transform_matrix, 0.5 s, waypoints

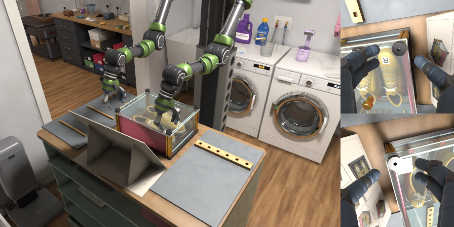R 686 -161 1062, -17 1 -98, -98 9 17, 53, tips 0 -35 145, 12 34 147, -12 34 146. L 688 162 1063, -17 5 -98, 95 -27 -17, 52, tips 0 35 146, 12 -34 147, -12 -35 146. Base. Camera 1465 703 1748, -69 -47 -55, -56 83 0
right matrix: -0.094 -0.980 -0.174 0.686 -0.996 0.093 0.014 -0.161 0.003 0.174 -0.985 1.062; gripper: 0.053; thumb: 0.000 -0.035 0.145; index: 0.012 0.034 0.147; middle: -0.012 0.034 0.146
left matrix: 0.276 0.946 -0.167 0.688 0.961 -0.272 0.047 0.162 -0.001 -0.173 -0.985 1.063; gripper: 0.052; thumb: 0.000 0.035 0.146; index: 0.012 -0.034 0.147; middle: -0.012 -0.035 0.146
base: 0.000 0.000 0.000

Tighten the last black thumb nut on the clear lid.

right matrix: -0.086 -0.981 -0.175 0.684 -0.996 0.084 0.019 -0.162 -0.004 0.176 -0.984 1.064; thumb: 0.000 -0.036 0.145
left matrix: 0.277 0.947 -0.166 0.685 0.961 -0.272 0.047 0.162 -0.001 -0.173 -0.985 1.064; gripper: 0.053; thumb: 0.000 0.036 0.146; middle: -0.012 -0.034 0.146
base: -0.085 0.000 0.001
